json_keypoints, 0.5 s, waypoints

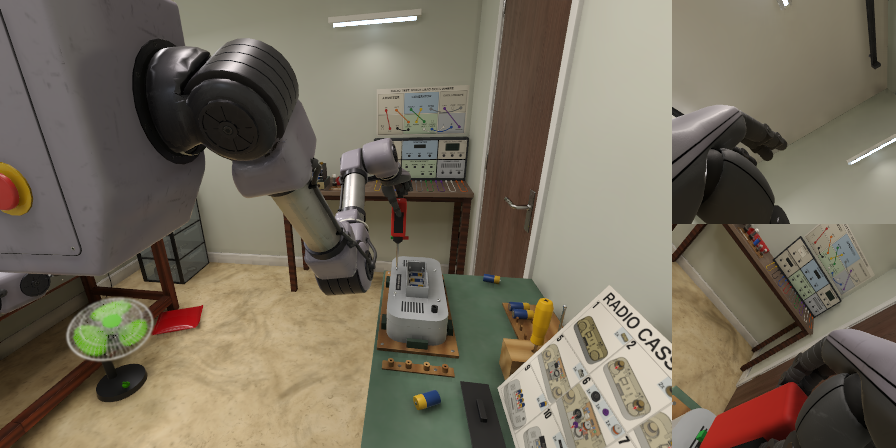R 616 -405 284, 15 -29 -94, 99 -4 17, 36, tips 15 21 124, 23 71 125, 5 72 125, -12 43 56, -28 40 51. L 311 269 381, 98 -14 -16, -17 -4 -98, 96, tips 15 12 123, 26 -105 124, 5 -106 125, -16 -106 122, -40 -102 103. Base. Camera -322 -375 590, 92 15 -35, 15 -99 -4
{"right": {"points": [598.8, -369.3, 397.3, 588.8, -403.5, 279.3, 644.0, -405.7, 288.6], "thumb": [14.5, 20.6, 124.1], "index": [22.6, 70.8, 125.2], "middle": [5.0, 72.3, 124.7], "ring": [-11.8, 43.0, 55.6], "little": [-27.8, 40.4, 50.6]}, "left": {"points": [194.2, 286.0, 400.8, 301.4, 266.6, 324.1, 321.3, 271.9, 438.2], "thumb": [15.0, 12.0, 123.1], "index": [25.9, -105.5, 124.4], "middle": [5.0, -106.2, 125.3], "ring": [-16.1, -106.4, 121.7], "little": [-39.7, -102.0, 103.2]}, "base": [0.0, 0.0, 0.000]}

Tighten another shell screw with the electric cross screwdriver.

{"right": {"points": [598.3, -369.0, 392.3, 595.2, -403.2, 275.5, 635.7, -404.9, 282.2], "thumb": [21.5, 64.6, 105.1], "index": [21.5, 49.8, 118.3], "middle": [4.0, 50.6, 115.8], "ring": [-11.6, 42.1, 55.6], "little": [-27.4, 39.5, 51.5]}, "left": {"points": [194.1, 286.4, 401.0, 301.3, 267.1, 324.2, 321.2, 272.2, 438.4], "index": [25.9, -105.4, 124.4]}, "base": [0.7, 0.2, 0.000]}
